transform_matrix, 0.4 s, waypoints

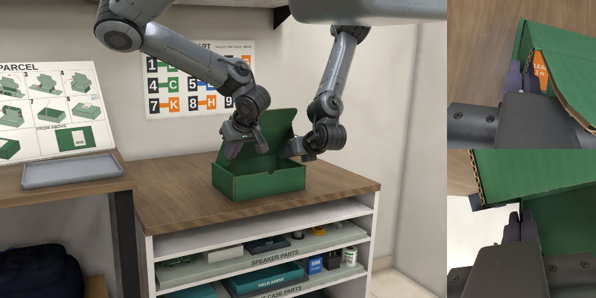R 417 -162 107, 90 -12 -43, 15 99 3, 6. L 425 51 135, 64 -7 -77, -6 -100 3, 6. Base. Camera -471 575 414, 84 -47 -25, -49 -87 -1
right matrix: -0.416 0.151 0.897 0.417 0.095 0.988 -0.123 -0.162 -0.904 0.034 -0.425 0.107; gripper: 0.006
left matrix: 0.765 -0.064 0.641 0.425 -0.028 -0.997 -0.066 0.051 0.643 0.032 -0.765 0.135; gripper: 0.006
base: 0.000 0.000 0.000

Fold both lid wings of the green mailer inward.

right matrix: -0.414 0.150 0.898 0.418 0.093 0.988 -0.122 -0.162 -0.905 0.033 -0.423 0.107; gripper: 0.000
left matrix: 0.766 -0.064 0.639 0.418 -0.029 -0.997 -0.066 0.053 0.642 0.032 -0.766 0.144; gripper: 0.040
